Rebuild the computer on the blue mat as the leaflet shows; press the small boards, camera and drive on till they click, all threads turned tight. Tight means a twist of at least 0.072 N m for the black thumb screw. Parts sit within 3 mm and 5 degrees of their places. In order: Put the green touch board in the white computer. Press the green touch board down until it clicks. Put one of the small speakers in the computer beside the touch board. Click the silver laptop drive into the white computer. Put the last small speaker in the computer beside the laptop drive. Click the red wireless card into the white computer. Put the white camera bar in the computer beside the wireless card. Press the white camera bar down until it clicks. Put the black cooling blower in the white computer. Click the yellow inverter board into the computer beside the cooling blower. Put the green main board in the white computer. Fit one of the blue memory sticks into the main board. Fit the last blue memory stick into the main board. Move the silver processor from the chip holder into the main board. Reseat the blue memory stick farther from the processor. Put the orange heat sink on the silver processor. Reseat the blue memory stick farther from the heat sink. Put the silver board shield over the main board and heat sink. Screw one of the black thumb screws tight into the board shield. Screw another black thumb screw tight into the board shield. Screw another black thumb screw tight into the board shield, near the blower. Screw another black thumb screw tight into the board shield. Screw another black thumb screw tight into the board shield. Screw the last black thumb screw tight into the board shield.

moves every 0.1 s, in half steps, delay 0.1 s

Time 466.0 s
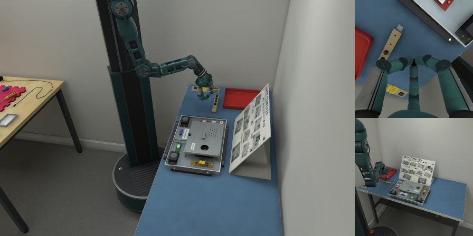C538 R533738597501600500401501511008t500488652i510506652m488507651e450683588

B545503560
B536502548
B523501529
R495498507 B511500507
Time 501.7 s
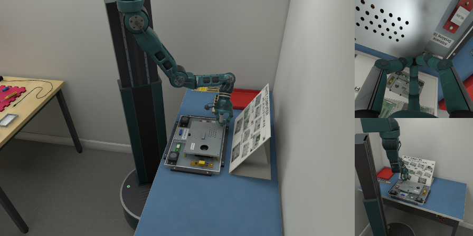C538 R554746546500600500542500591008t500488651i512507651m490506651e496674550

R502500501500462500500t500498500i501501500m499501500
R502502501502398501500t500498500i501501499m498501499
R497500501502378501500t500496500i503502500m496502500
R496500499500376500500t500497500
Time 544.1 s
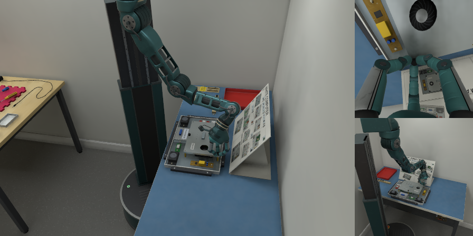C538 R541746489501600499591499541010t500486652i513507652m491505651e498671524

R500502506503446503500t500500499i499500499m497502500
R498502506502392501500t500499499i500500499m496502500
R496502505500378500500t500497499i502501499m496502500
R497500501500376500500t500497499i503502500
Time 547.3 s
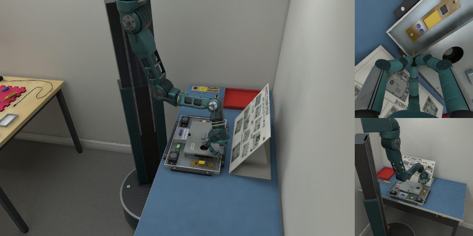C538 R541746489500600501491500600008t500489651i510506651m489507650e479681533

R503498503499624502500
R504498501500622500500i488492493m510494495
R504498501502622501500t500505498i494496497m505497498
R506498502502622501500t500499500i501500500m501500500
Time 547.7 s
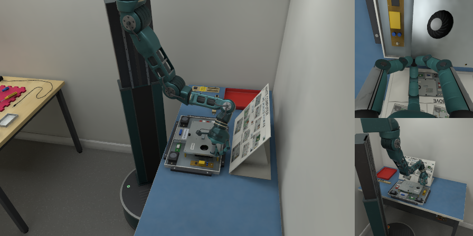C538 R541746490501600500569500572008t500489651i510506651m489507650e493674527

R503500503501564503500m498501500
R499502508503472503500t500501499i499500499
R496502509501404503500t500501499i500500499m496502501
R495500507500382500500t500499498i502501499m496502500
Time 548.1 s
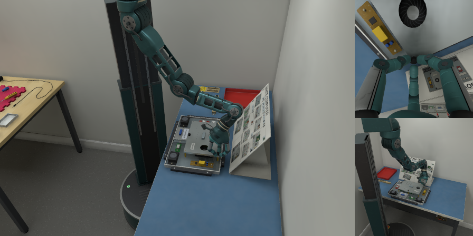C538 R542746489501600500592500540013t500484653i513507652m488507650e500670523

R497500503500378500500m498501500
R498500499500376500500m500500499
R499500497498376499500t500501499m501499500
R498500499498378499500
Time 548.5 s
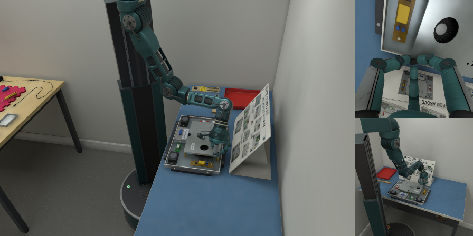C538 R541746490500600501531499595017t500483651i514508651m486508650e486678530

R498500499498382499500t500498501i501501501m499501501
R498500499499390497500i502501501m497501501
R499498497499406497500t500500502i500500502m499500502
R499500497499436497500t500503501i498499501m501500502
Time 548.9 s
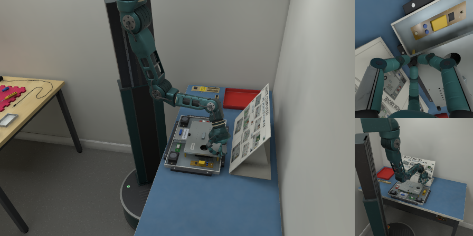C538 R541746490499600501451499587018t500482651i515509651m486508651e474682534

R499500497499470497500
R500502500501498498500t500505500i496498500m504498500
R500502500500522500500t500501499i499499499m501499499
R500502500502556501500t500505498i494496497m506496497
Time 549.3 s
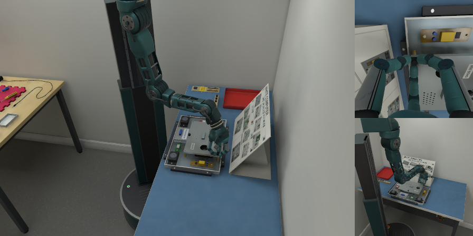C538 R541746490500600500429500570014t500485652i514508652m486508652e471683534

R500502500502586501500t500506497i492495496m508496496
R500500500500606500500t500507497i492495496m508495496
R502500501499616502500t500507497i491495496
R502500501499622502500t500508496i491495495m508495495
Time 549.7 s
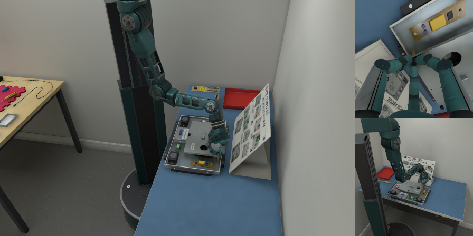C538 R541746490500600501474499596009t500487652i511506651m490506651e476681533

R502500501499622502500t500509496i490494494m509495495
R502500501499624502500t500509495i489493493m510494494
R502498501502624501500t500508496i490494495m509495495
R502498501502622501500t500503498i496498498m504498498
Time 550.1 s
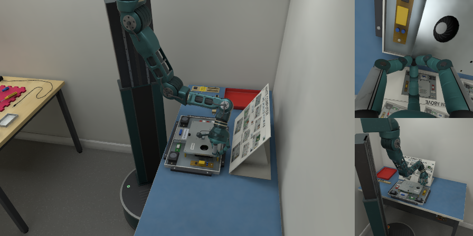C538 R541746490501600500556500583008t500487652i511506651m490506651e491676528

R502498501502614501500t500499500i501500500m499500500
R500500504501544503500i501500500m498501500
R499500508504454501500t500500499i500500499
R496502509502396501500t500499499i500500499m497502500
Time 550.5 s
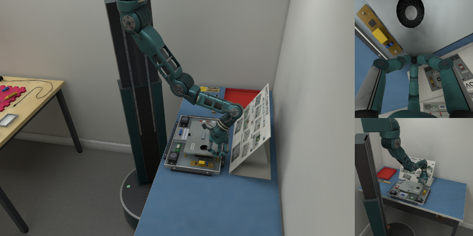C538 R542746489500600499596500529012t500484652i514508652m490506650e501668522

R496500505502378501500t500498499i502501499m496502500
R497500501500376500500t500497500i502501500
R500500500500376500500t500499500
R500502500500376500500t500498500i502501501m498501501
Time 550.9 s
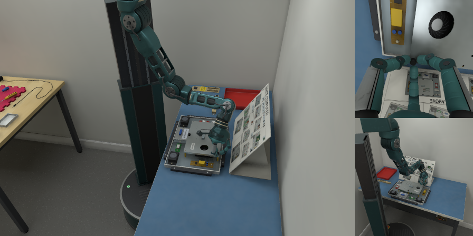C538 R541746490500600501547500588017t500483651i514508651m487508650e489676529

R500500500501378498500t500498501m497501502
R498500499499384497500i502501501
R498500499499392497500i502501501m498501501
R500500500499412497500t500504500i497499501m503499501
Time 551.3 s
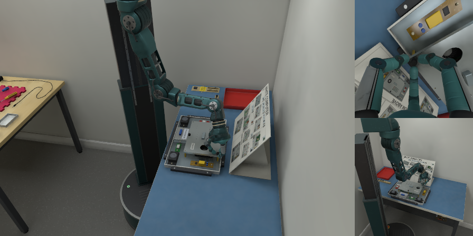C538 R541746490499600501464499593021t500480652i516509652m484509652e476682533

R500500500501444498500t500505500
R500500500501476498500t500505500i496498500m504498500
R500502500501500498500m502499500
R500502500501528498500t500504499i495497498m505497498
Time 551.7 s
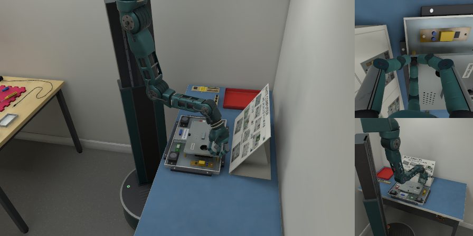C538 R541746490499600500428500570015t500485652i514508653m486508652e471683534

R500502500500564500500t500508496i489494494m510494494
R502502501500592500500t500512494i484491491m515491491
R502500501500610500500t500512493
R502500501500618500500t500511494
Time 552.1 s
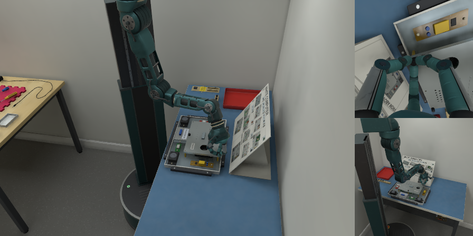C538 R541746490500600500459500591008t500487652i511506651m490506651e474682534

R502500501500622500500
R502498501499622502500
R502498501501622503500m513492492
R502498501502622501500t500508496i490494494m510494494
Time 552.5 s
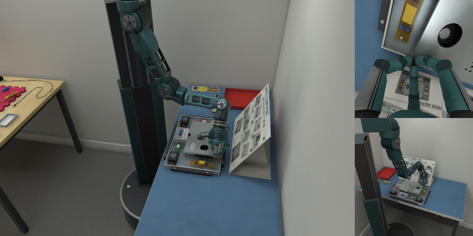C538 R541746490501600500541500591007t500487651i510506651m490506651e487677530

R502498501502622501500t500503498i497498498m503498498
R502498501502616501500t500499500i501500500m499500500
R499500504502576501500m498501500
R497500507504532501500t500500499i499500499m496502501
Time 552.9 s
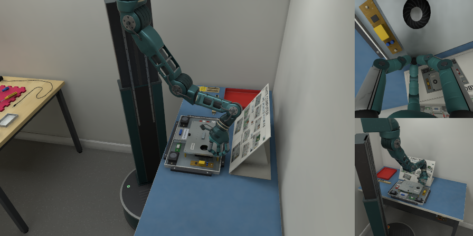C538 R542746489501600499595500530011t500484652i513508652m491505650e501669522

Rt500498500i500500499m496502501
Rt500496500i502501500m496502501
Rt500498500i502501500m498501500
R501500498500492500500t500498500i502501500m498501500
